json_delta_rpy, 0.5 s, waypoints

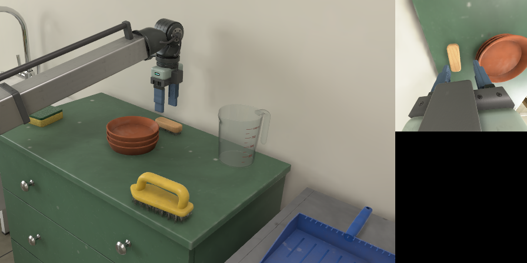R 929 661 100, -1 0 -100, -64 -77 0, 56. Camera 847 -559 591, 13 89 -43, 99 -12 6

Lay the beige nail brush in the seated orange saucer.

{"arm": {"position": {"x": 10.7, "y": 18.8, "z": -19.9}, "rotation": {"roll": 0.0, "pitch": 0.0, "yaw": -5.6}}}
